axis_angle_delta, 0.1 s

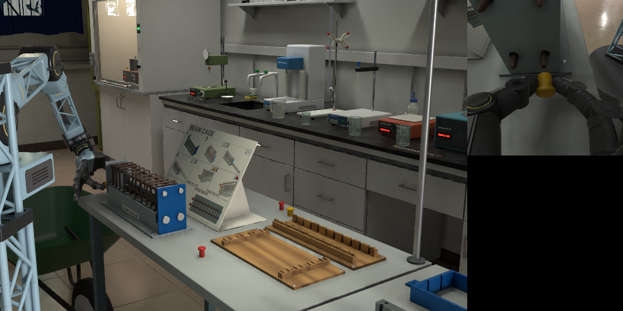R 713 -38 48, -60 -65 -47, -68 72 -14, 15, tips 0 -20 176, 30 112 167, 0 18 178, -30 111 168. Base. Camera -1214 -827 621, 96 16 -23, 16 -99 0

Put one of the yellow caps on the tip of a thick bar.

position: -0.1 -0.3 0.2; rotation: 0.29 -0.30 -0.91 1.7; gripper: 0.0; thumb: 0.0 0.4 -0.2; index: 0.0 0.0 0.0; middle: 0.0 -0.6 -0.2; ring: 0.0 0.0 0.0
base: 0.0 0.0 0.0
